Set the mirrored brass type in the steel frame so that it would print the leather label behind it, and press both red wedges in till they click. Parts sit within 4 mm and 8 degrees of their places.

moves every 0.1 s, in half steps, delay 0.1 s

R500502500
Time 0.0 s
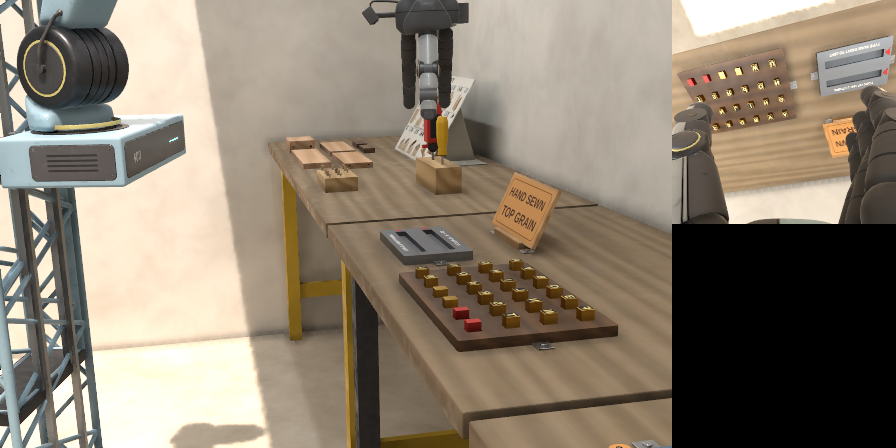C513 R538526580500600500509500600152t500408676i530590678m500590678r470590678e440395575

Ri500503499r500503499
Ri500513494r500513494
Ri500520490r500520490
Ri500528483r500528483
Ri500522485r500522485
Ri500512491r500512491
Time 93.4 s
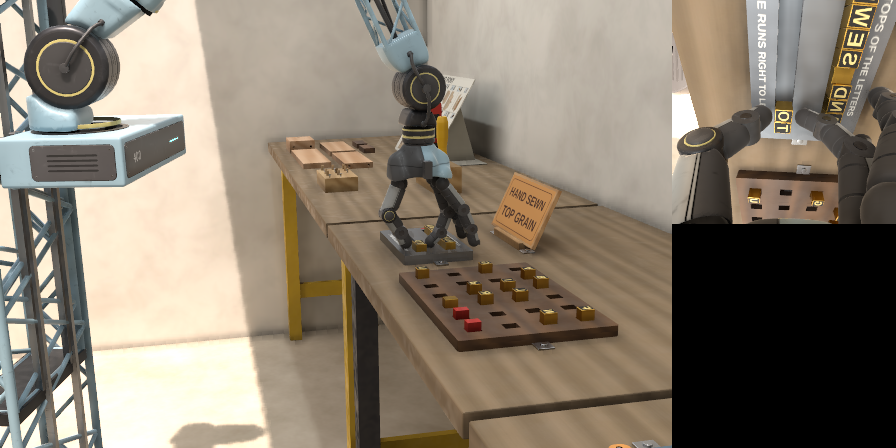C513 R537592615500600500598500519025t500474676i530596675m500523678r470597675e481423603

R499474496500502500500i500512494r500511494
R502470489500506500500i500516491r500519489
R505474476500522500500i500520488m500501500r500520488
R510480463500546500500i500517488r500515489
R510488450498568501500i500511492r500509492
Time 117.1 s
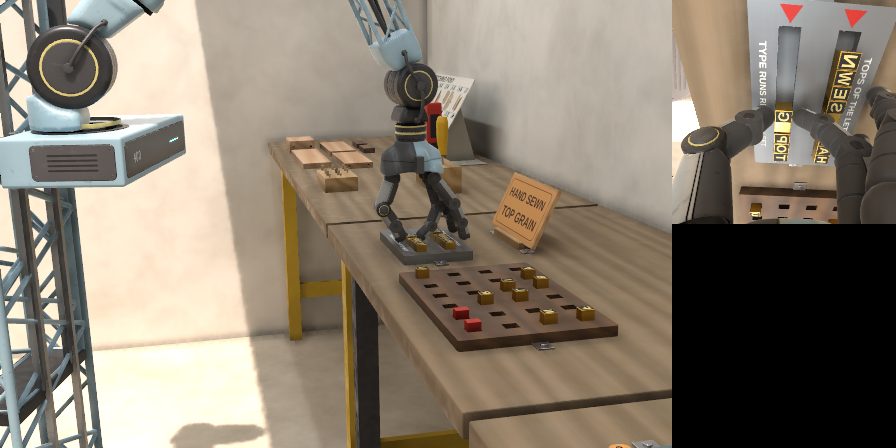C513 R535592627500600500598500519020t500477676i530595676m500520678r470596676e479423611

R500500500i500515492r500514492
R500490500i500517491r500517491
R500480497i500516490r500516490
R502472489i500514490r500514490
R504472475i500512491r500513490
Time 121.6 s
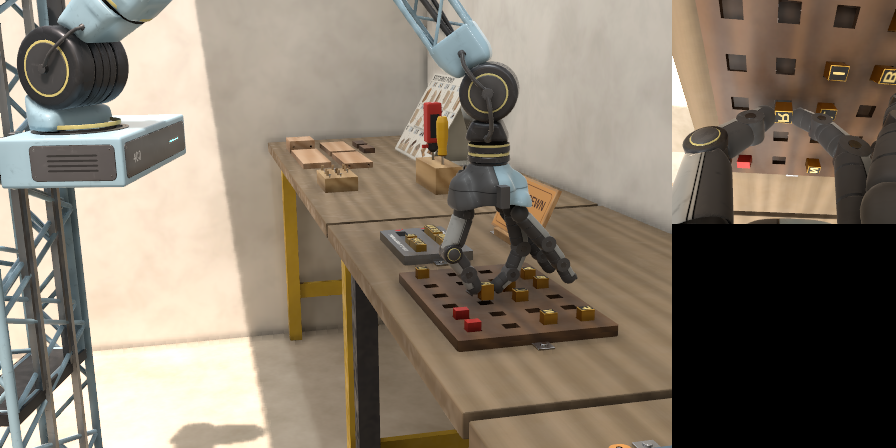C513 R555587538500600500598500519015t500479676i530611668m500517678r470613666e481430558

R487476572i500495503r500492505
R481486594r500492505
R478494607i500498501r500492504
R477498612i500497502r500494503
R477500615
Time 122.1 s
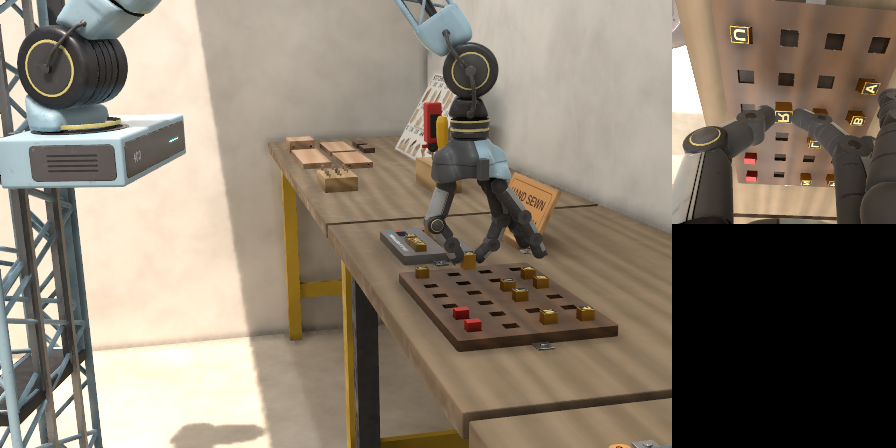C513 R550582561500600500598500519015t500479676i530606671m500518678r470601674e478422572

R477500615i500497502r500496502
R478502614i500499500r500496502
R478502614
R477502612
R477500612i500497501r500498500
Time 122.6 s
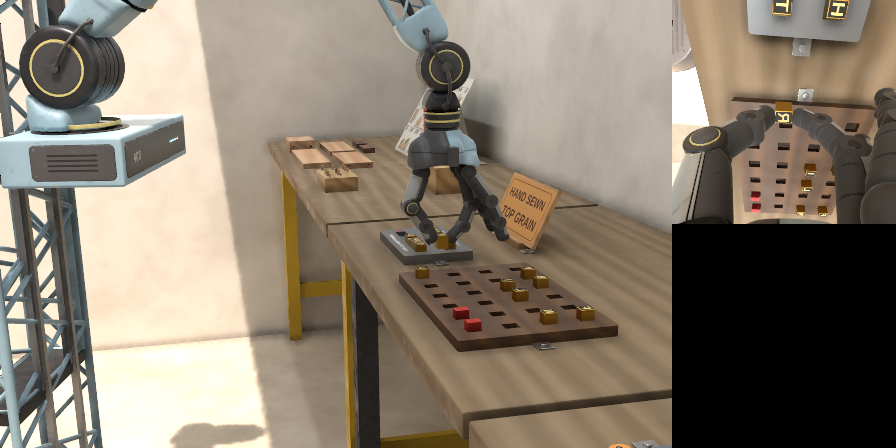C513 R543582591500600500598500519015t500479676i530603673m500518678r470596676e476418590

R477502612i500496502
R477502612i500495502
R477502610i500495502
R482504599
R484508582
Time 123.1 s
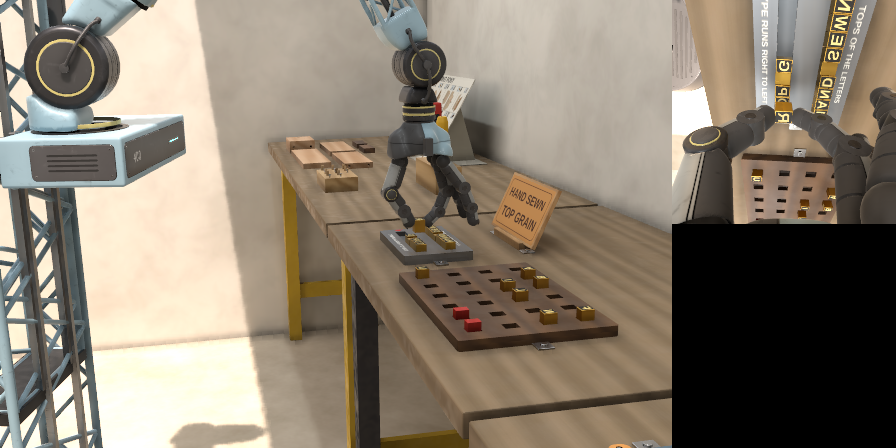C513 R537582618500600500598500519015t500479676i530597675m500518678r470594676e474417605

R489514558
R492520536
R498528514
R500532500
R501522494
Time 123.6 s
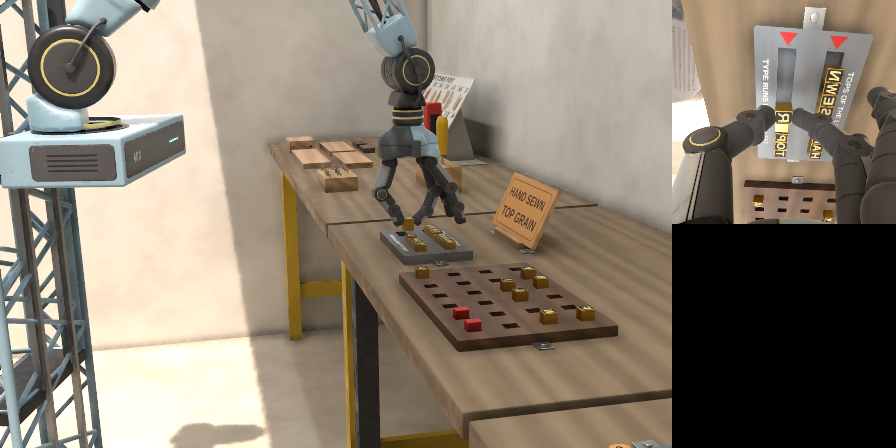C513 R534586632500600500598500519015t500479676i530596676m500518678r470594676e475419614

hold
hold
hold
hold
R499506498
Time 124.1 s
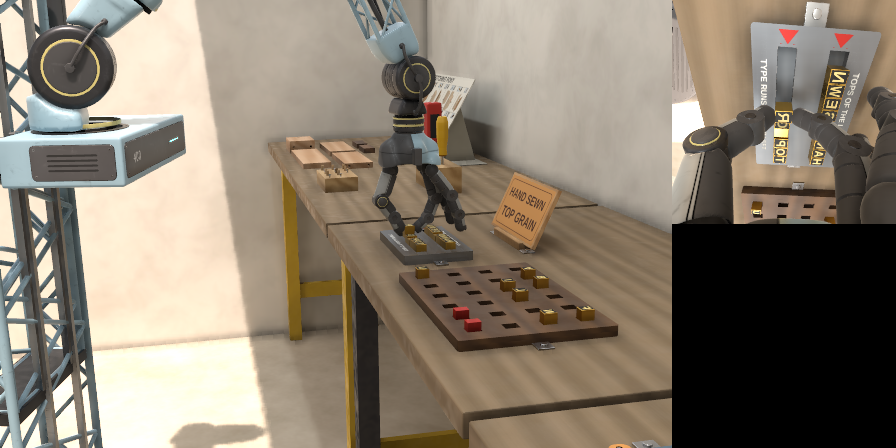C513 R534589632500600500598500519015t500479676i530596676m500518678r470594676e477421613

R499510498
R500512497
R502510499
R499508498
R499506498
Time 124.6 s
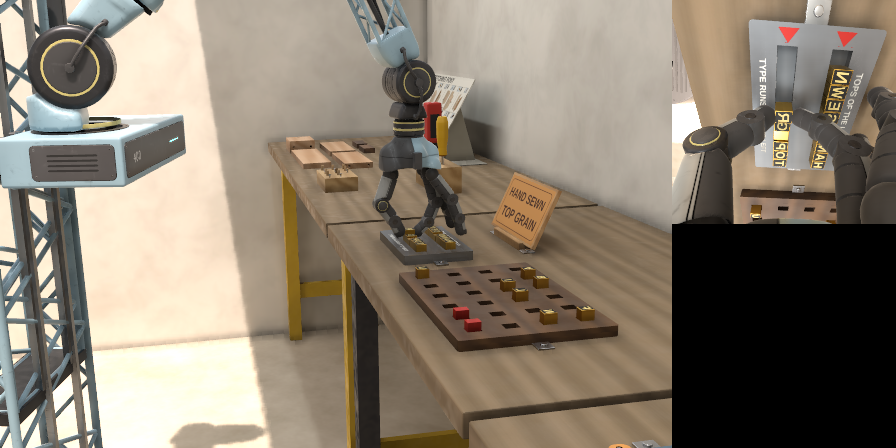C513 R535591631500600500598500519015t500479676i530596676m500518678r470594676e478422613

R500504497
R500504497t500506498i500499501m500491496
R500504497t500502499i500499500m500497499
R499504498t500499500i500500499m500501500
Ri500501500
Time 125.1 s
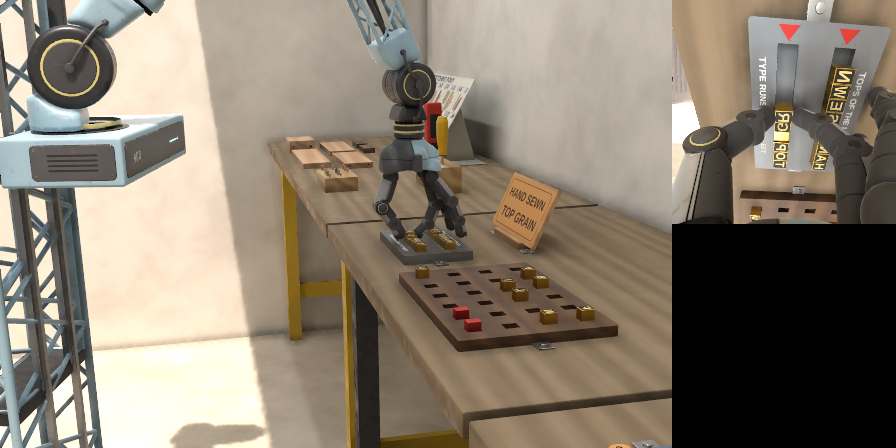C513 R535592631500600500598500519016t500479676i530595676m500518678r470594676e479423613

R500502500t500499500i500501500
Rt500499500m500501500
R500502500t500497500i500501499m500503500r500502499
Rt500495500m500504500
Rt500497500i500507497r500507497
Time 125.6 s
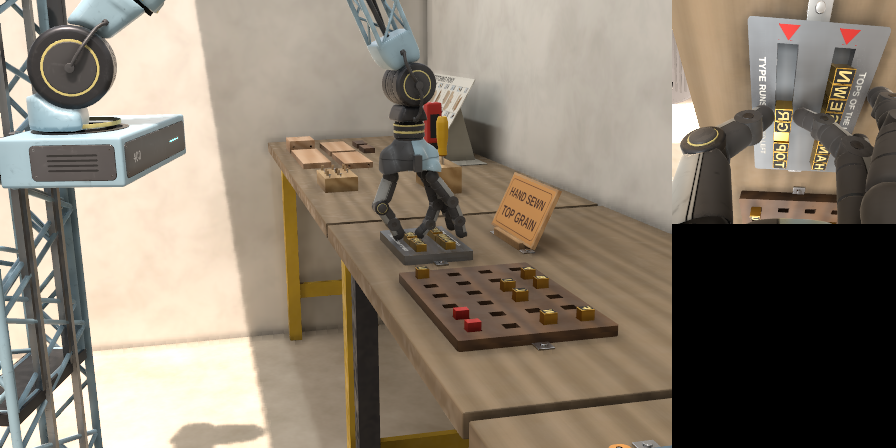C513 R535592631500600500598500519023t500475676i530597675m500522678r470595675e479423613

R500500500i500517491r500517491
R500490500i500520488r500520488
R502480499i500515489r500516490
R504472492500504500500i500511491r500512491
R508472484500512500500i500508493r500509493
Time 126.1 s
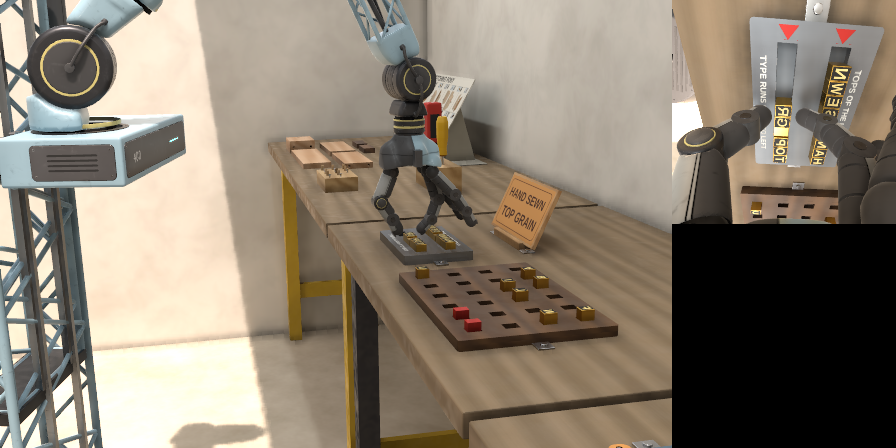C513 R535588631500600500598500519026t500474676i530617663m500523678r470616664e478421613

R518476471500534500500i500506495r500507494
R528484457500558500500
R537492442500578500500
R542498436500590500500i500501499
R542500433497596500500r500501500
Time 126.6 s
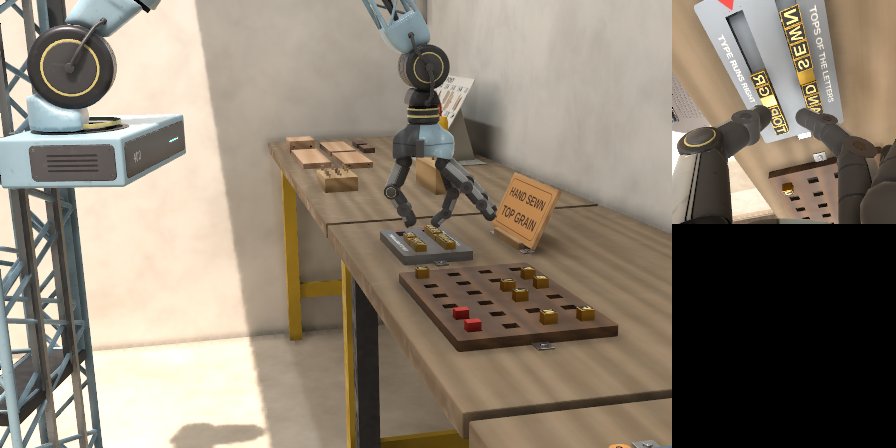C513 R542583620500600500596500471026t500474676i530624657m500523678r470624657e476419612

R544500432497596500500
R542502433499596498500
R544502432499596498500
R544502432499596498500
R544502432500596500500
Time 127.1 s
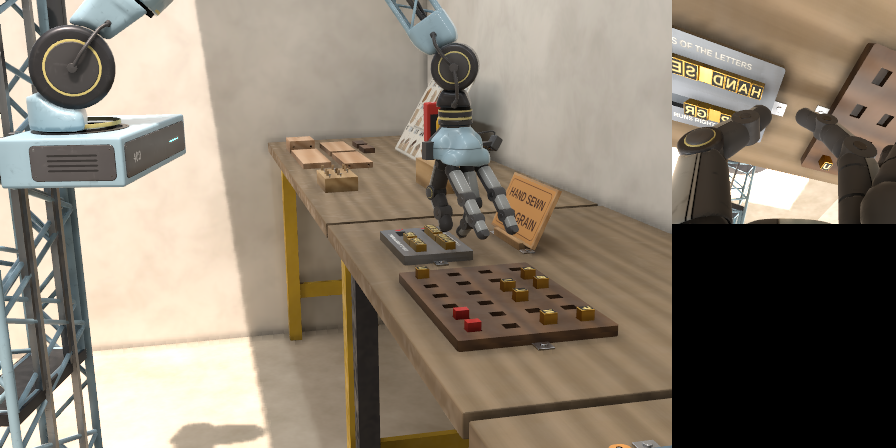C513 R554583602500600500536500407026t500474676i530624657m500523678r470625657e480425615

R544502432500594500500
R544504432497594500500
R542504433497596500500
R542502433499596498500
R543502430499596498500
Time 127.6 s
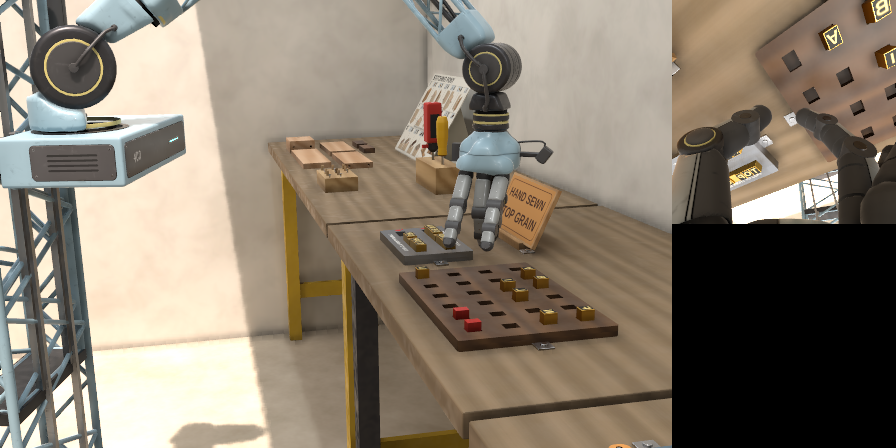C513 R566583585499600500450500413026t500474676i530624657m500523678r470625657e488435618

R542502433499594498500
R538506441499584498500
R532510449497570500500
R522514463497550500500
R514516479499532498500
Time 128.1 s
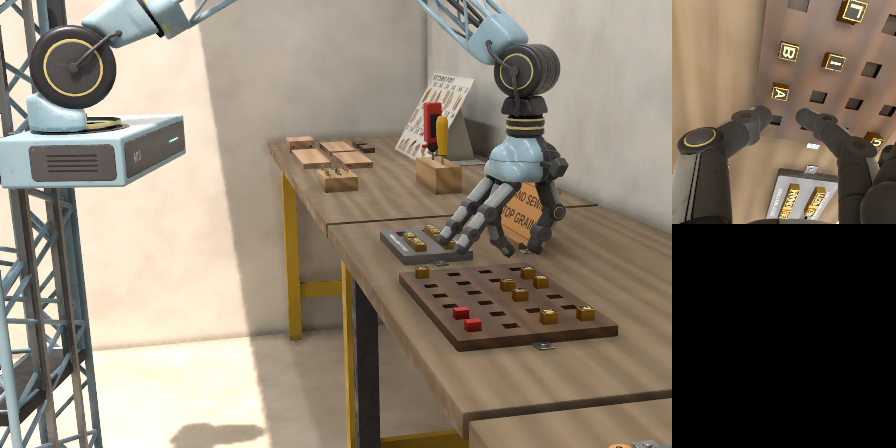C513 R576584569499600500404499472026t500474676i530624657m500523678r470625657e496447619

R504510489
R502504496
R500502500500500500500
hold
hold
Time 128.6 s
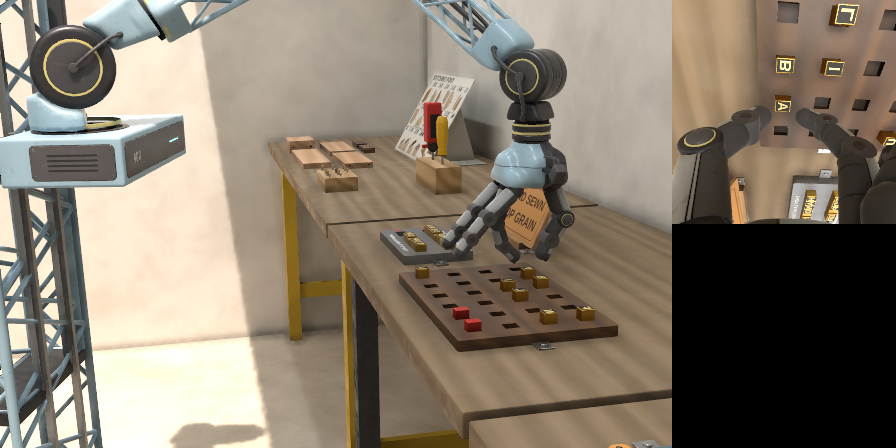C513 R577586567500600500402500481026t500474676i530624657m500523678r470625657e498450619

R500518500
R500534500
R500536500
R500524500t500502500m500497500
R500512500t500505500m500494500
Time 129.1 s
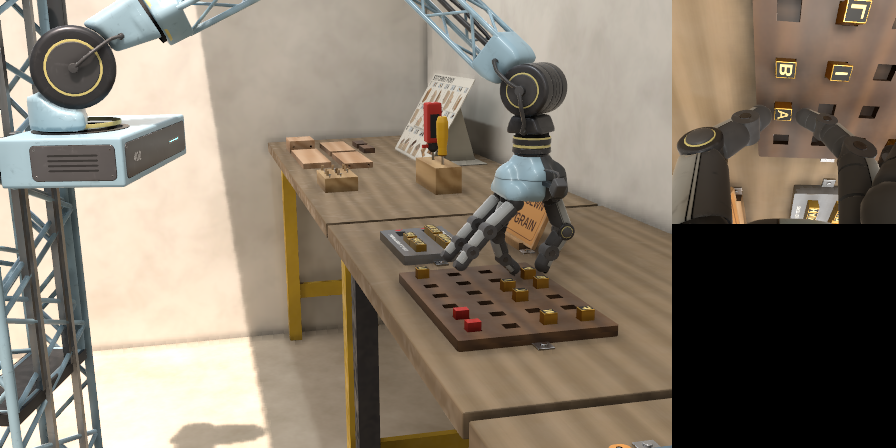C513 R577591567500600500402500481026t500474676i530624657m500523678r470625657e500453618

R500508500
Rt500505500m500494500
Rt500505500m500499500
Rt500502499i500499501m500495498
Rt500505498i500496503m500491496r500497503
R499502498t500507497i500493506m500486495r500492506
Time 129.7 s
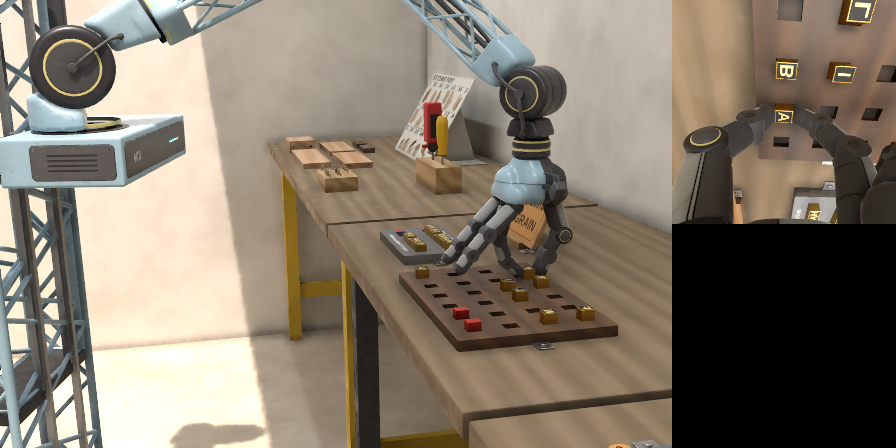C513 R577592567500600500402500481017t500478676i530624657m500518679r470625657e500454618

R499490498i500492506m500488495r500492507
R498476501t500508497i500492506m500488495r500492506
R496464508500496500500i500492506r500492506e485476514
R490460517500488500500i500492505m500488496r500492506e480470517
R480468533500466500500i500492505r500492505
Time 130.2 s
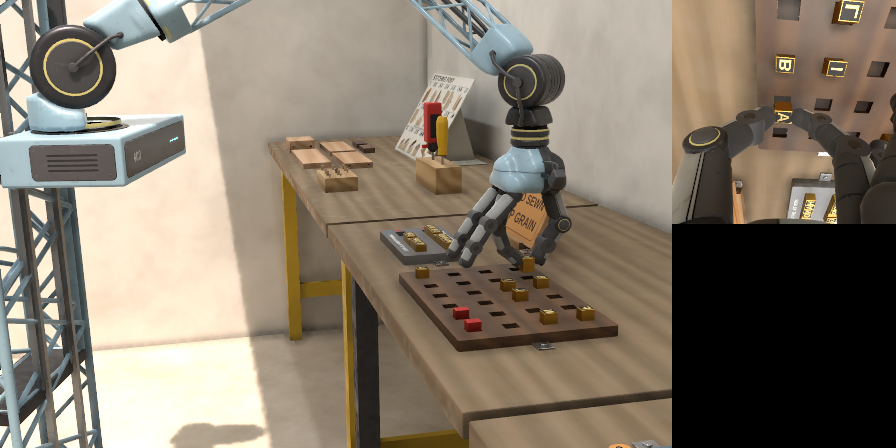C513 R576585569500600500403500477015t500479676i530611667m500517678r470612667e497449620

R470478547500442500500i500492505r500492505
R464486562501422502500i500493504
R459492568501410502500i500493504r500494503
R457498572501404502500i500493504
R455500574500404500500i500494503r500495502
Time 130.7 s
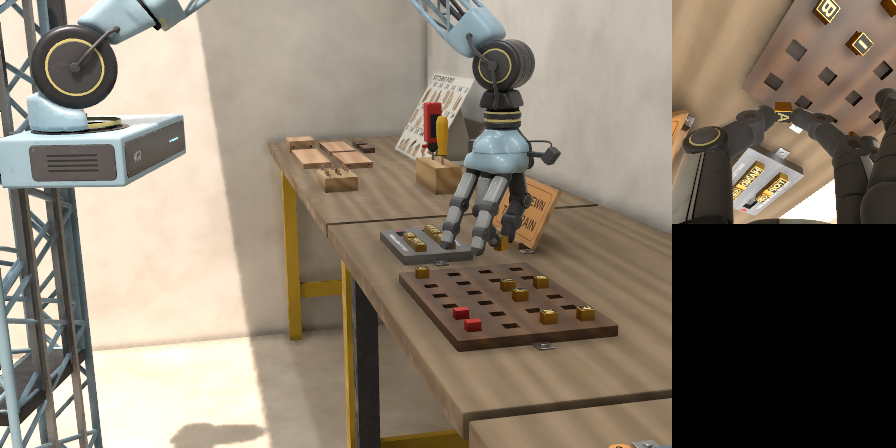C513 R567582583500600500434500425015t500479676i530602672m500517678r470602673e490438621

R455502574500404500500i500494503r500495502
R455502574501404502500r500495502
R455500574501404502500
R455500574501404502500
R455500574501404502500
